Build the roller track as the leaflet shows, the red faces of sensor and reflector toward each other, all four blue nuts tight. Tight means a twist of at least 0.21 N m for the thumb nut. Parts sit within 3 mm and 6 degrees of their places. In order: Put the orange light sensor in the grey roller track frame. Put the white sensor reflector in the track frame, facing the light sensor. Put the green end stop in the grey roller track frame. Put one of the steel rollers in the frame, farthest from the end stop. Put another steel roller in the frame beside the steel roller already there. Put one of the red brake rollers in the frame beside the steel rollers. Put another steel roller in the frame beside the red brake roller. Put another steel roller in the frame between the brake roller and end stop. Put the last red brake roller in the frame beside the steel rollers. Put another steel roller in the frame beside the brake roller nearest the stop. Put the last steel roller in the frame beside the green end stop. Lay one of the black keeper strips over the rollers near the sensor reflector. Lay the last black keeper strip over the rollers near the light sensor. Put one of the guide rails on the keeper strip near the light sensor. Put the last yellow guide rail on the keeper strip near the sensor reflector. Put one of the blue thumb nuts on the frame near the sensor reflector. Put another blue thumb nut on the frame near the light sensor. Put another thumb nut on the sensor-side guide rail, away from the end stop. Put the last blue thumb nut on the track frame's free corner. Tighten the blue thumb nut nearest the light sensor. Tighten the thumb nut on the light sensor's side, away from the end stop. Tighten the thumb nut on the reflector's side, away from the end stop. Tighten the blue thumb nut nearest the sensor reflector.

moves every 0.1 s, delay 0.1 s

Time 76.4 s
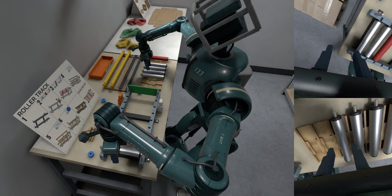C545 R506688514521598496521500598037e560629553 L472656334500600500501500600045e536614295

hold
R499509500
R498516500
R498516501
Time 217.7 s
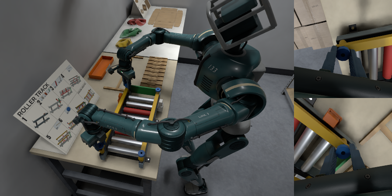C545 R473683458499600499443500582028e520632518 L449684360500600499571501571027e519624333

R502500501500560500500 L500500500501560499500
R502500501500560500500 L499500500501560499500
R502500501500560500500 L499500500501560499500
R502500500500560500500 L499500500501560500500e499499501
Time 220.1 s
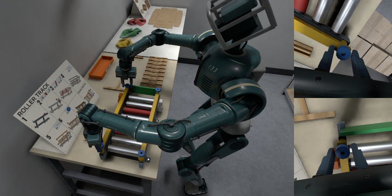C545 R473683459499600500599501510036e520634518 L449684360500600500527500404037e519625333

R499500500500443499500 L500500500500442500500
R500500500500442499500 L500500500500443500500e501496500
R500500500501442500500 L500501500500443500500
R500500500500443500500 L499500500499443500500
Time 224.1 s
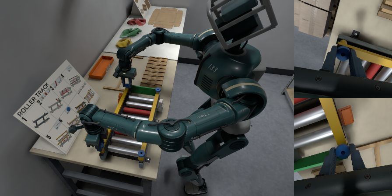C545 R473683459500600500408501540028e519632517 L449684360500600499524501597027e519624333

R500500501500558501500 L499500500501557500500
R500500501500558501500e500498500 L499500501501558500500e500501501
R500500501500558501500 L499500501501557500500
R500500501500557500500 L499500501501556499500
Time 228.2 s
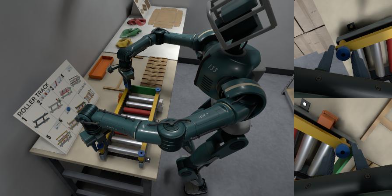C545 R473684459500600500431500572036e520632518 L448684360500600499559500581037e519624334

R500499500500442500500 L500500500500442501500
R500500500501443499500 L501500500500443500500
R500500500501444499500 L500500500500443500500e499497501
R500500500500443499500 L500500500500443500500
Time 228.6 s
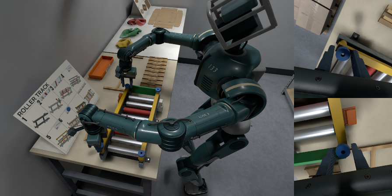C545 R473684459500600500400500495036e519631517 L449684360500600500477500597037e519623333

R500500500500443499500 L500500500499443500500
R500500500500443499500 L500500500499443500500e499497502
R500500500500442499500 L500500500500443500500
R500500500500443499500 L500499500500443501500
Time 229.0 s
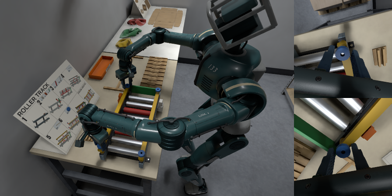C545 R473684459500600500438500422036e520631518 L449684360500600499412501547037e519622334

R500500500501443499500 L500500500500443500500
R500500500501442500500 L500500500500442500500e500495501
R500500500500443499500 L500500500499443500500
R500500500500456499483 L500500500499456500483
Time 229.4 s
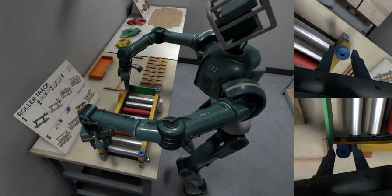C545 R473684459499600500508500400036e520631518 L449684360500600500403500474037e519621334

R500500500500478500500 L500500500500478500500
hold
hold
hold
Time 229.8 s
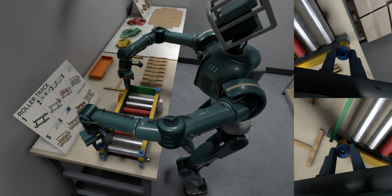C545 R473684459499600499547500412028e520631518 L449684360500600500421500439027e519621334

hold
R500500501501513500500 L500500499500512501490
R500500501500535500500e499496499 L500500499500535500500
R500500501500552501500 L499500499500552500500
R500500501500557501500 L499500499500557500500e500501500
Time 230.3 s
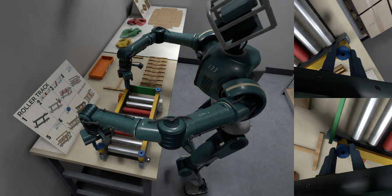C545 R473684459500600500515500401028e520630518 L449684360500600500405500468027e519622334

R500500501500558501500 L499500499500557500500
R500500501500558500500 L499500499501557500500
R500500501500557501500 L499500499501557500500e499501500
R500500501500557501500 L499500499500557500500
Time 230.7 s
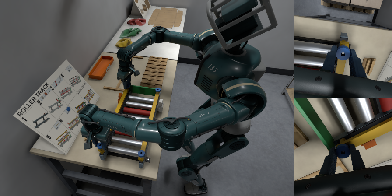C545 R473684459500600500435500424028e519630517 L449684360500600500414500550027e519623333

R500500501499558501500 L499500499500558500500
R500500501499559501500 L499500499500558499500
R500500501500557501500 L498500500500557499500e500500503
R500500501500558501500 L498500500500558500500
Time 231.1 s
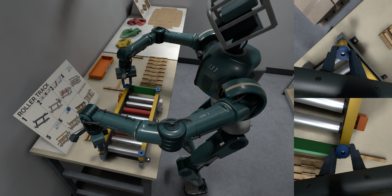C545 R473684459500600500400500498028e519631517 L449684360500600500480500598027e519623333

R500500501500558501500 L498500500501558500500
R500500501500558501500 L498500500501558500500e499500501
R500500501501558501500 L498500500501558500500
R500500501501558501500 L499500500501558500500
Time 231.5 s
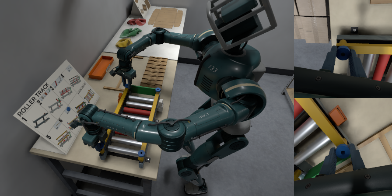C545 R473684459500600499433501574028e520632518 L449684360500600499561500579027e519624333

R500500501501558501500 L499500500501557500500
R500500501500558501500 L499500501501558500500e500501500
R500500501500557501500 L499500501501558499500
R500500501500557501500 L499500501501558499500
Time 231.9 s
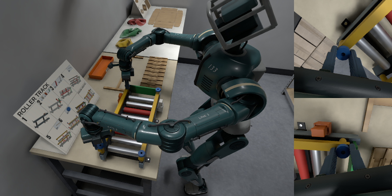C545 R473684459500600500502500600028e520633518 L449684360500600499599501517027e519624333

R500500501500557500500 L499500501501558499500e499500502
R500500501500558500500 L499500500501558499500
R500500501500557501500 L499500500501557499500
R500501501500557501500 L500500500500558500500e500499500
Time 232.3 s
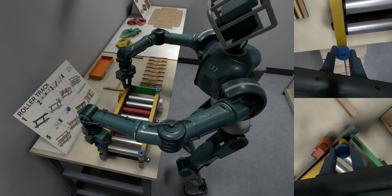C545 R473684459500600500583500556028e520634517 L449684360500600500570500429027e519625333

R500501501500557501500e501501502 L500500500500558500500
R500500501500558501500 L500500500500558500500
R500500501500544501500 L500500500500544499500
R500500501500522501500 L500500500500522499500
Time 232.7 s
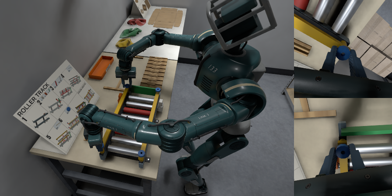C545 R473684459500600500599500485028e520634517 L449684360500600499502499400027e519625333

hold
hold
R500500500501500500514 L500500500500499500515
R500500500501500500509 L500500500500499500510
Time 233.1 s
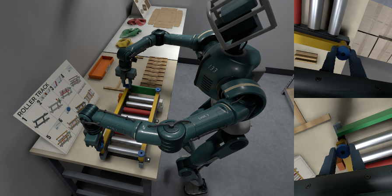C545 R473684459500600500594500466028e520634517 L449684360500600499483499401027e519625333

R500500500
hold
R500500500500496500500 L500500500500496500500
R500500500500476500500 L500500500500477500500
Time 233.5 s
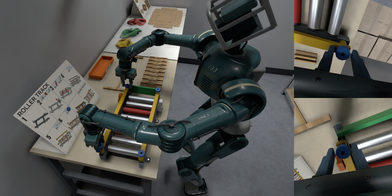C545 R473684459500600500594500466037e520634517 L449684360500600499484499401037e519625333

R500500500500455500500 L500500500500456500500
R500500500500445499500 L500500500500445500500e499498501
R500500500500443499500 L500500500500443500500
R500500499500442499500 L500500500499442500500
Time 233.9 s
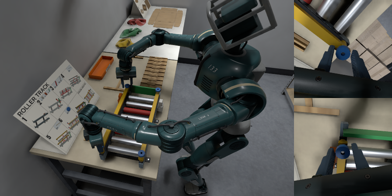C545 R473684459500600500595500531037e520633517 L448684360500600500547500412037e519625333

R500500500500443499500 L500500500499443500500e500498501
R499500500500443499500 L500500501500443500500
R500500500500443500500 L500500500500443501500
R500500500500443500500 L500500500499443500500e500497501
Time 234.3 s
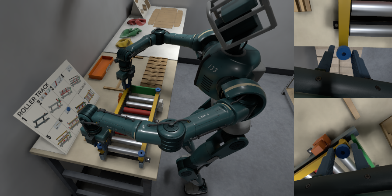C545 R473684459500600500549500587037e520633517 L448684360500600500595500468037e519625333

R500500500501443499500 L500500500499443500500
R500500500501443499500 L500499501500443500500
R500500500500443499500 L500500500500443500500e501497500
R500500500500442499500 L500500499500442500500
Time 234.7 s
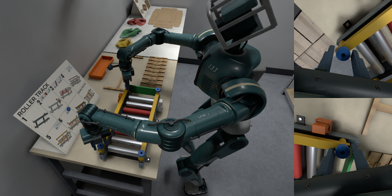C545 R473684459500600500467500594037e519632517 L449684360500600500587500549037e519624333

R500500501500443500500 L500499500499444500500
R500500500500443500500 L500500500499443500500
R500499500500443499500 L500500501500443501500e500499499
R500500499501443499500 L500501500500442501500
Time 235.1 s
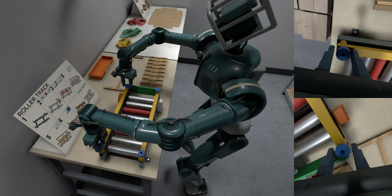C545 R473684459499600500407499537037e520632518 L448684360500600499520501598037e519624334

R500500500501443499500 L500500499500442500500e499497501
R500500500500442499500 L500500500500442500500
R500500500500443499500 L500499500499443500500
R500500500500443499500 L500500500499443500500e500498501
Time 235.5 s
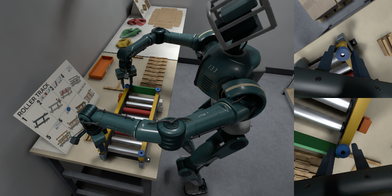C545 R473684459500600500411500454037e520631518 L448684360500600500439500579037e519623334

R500500500500442499500 L500500500500443500500
R500500500500442499500 L500500500500443501500
R500500500501443499500 L500501500500443500500e501497500
R500500500501443500500 L500500500500443500500
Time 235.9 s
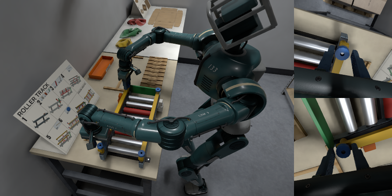C545 R473684459500600500476500403037e520631518 L448684360500600500400500507037e519623334

R500500500500446500482 L500499500499446500483
R500500500500466499500 L501500500499466500500
L500500500500487500500
hold
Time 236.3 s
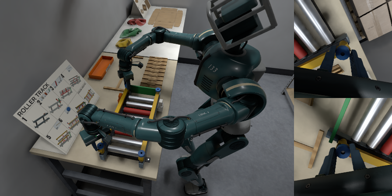C545 R473684459500600500545500411029e520631518 L449684360500600500420500440028e519622334

R500500501500504500500 L499500500500504500500
R500500501500524501500 L499500500500524500500
R500500501500545501500 L499500500500546500490e501499500
R500500501500556501500 L499500499501557500500
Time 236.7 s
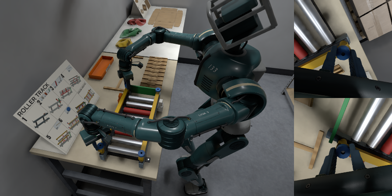C545 R473684459500600500534500406028e520631518 L449684360500600499414500449027e519622334

R500500501500558500500 L499500499501559500500
R500500501500557500500 L499500499501558500500e499501500
R500500501500558501500 L499500499501558500500
R500500501500558501500e501498502 L499500499501558500500
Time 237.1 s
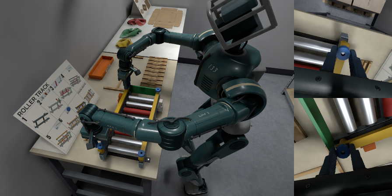C545 R473684459500600500444500417028e519631517 L449684360500600499409500540027e519622333

R500500501500558501500 L499500499501558500500
R500500501499558501500 L498500499500558500500e498500502
R500500501500558501500 L498500500500558500500
R500500501500557501500 L498500500500558500500
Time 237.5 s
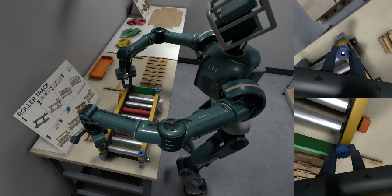C545 R473684459500600500401500488028e519631517 L449684360500600500470500596027e519623333

R500500501500557501500 L498500500500558500500
R500500501500558502500 L498500500501558500500e499501501
R500500501500558501500 L498500500501558499500
R500500501500557501500 L498500500501558500500
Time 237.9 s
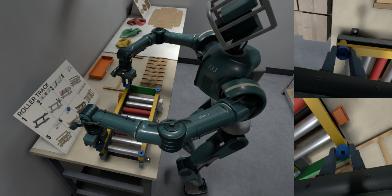C545 R473684459500600499426500567028e520632518 L449684360500600499552500586027e519624333

R500500501500558501500 L498500500501559500500e501500500
R500500501500558501500 L499500500501558500500
R500500501500557500500 L499500501501558500500
R500500501500557500500 L499500501501558500500e498502501
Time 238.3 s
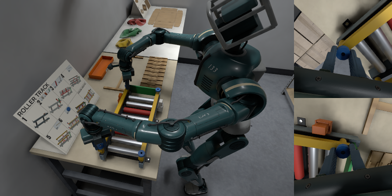C545 R473684459499600500502500600028e520633518 L449684360500600499599500517027e519625333

R500500501500557500500 L499500501501558499500
R500500501500558501500 L499500500501558499500e499499502
R500500501500558501500 L499500500501559499500
R500500501500557501500 L499500500501558499500
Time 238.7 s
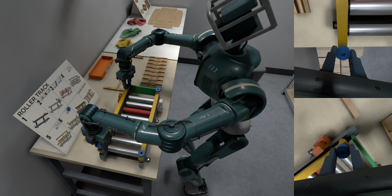C545 R473684459500600500569500572028e520634517 L449684360500600499584500446027e519625333

R500500501500557501500 L499500500501558500500
R500500501500558501500e500499501 L499500500500559500500e500499499
R500500501500554501500 L499500500500555500500
R500500501500534501500 L499500500500534500500
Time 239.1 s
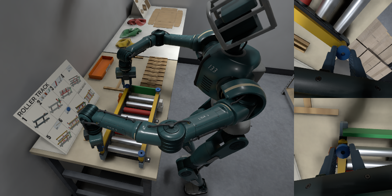C545 R473684459500600500599500486028e520634517 L449684360500600499504499400027e519625333

L499500500500513500500
hold
hold
R500500500500500500514 L500500500500501500514
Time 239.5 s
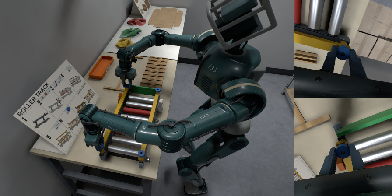C545 R473684459500600500594500466028e520635517 L449684360500600499484499401027e519625333

R500500500500500500509 L500500500500501500510
hold
hold
R500500500500496501500 L500500500500496500500
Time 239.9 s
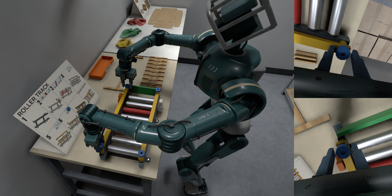C545 R473684459500600500594500466037e520635517 L449684360500600499483499401037e519625333

R500500500500476500500 L500500500500476500500
R500500500501455499500 L500500500500455500500e501498500
R500500500501445499500 L500501500500445500500
R500500500500444500500 L500500500500444500500
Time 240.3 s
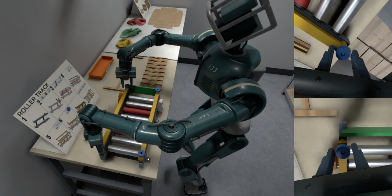C545 R473684459500600500599500510037e520634517 L449684360500600500528500404037e519625333

R500500500500443499500 L500500500499443500500e500498501
R500500500500443499500 L500500500499443500500
R499500500500442499500 L500500500500442501500
R500500500500443500500 L500500500500443500500e499498501
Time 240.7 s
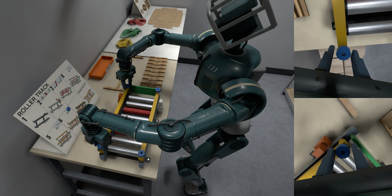C545 R473684459500600500558500582037e520633517 L449685360500600500590500457037e519625333

R500499500500443500500 L500500500499443500500
R500500500501442499500 L499499501499442500500
R500500500501443499500 L500500500500443500500
R500500500500443499500 L500501499500443500500e500498500
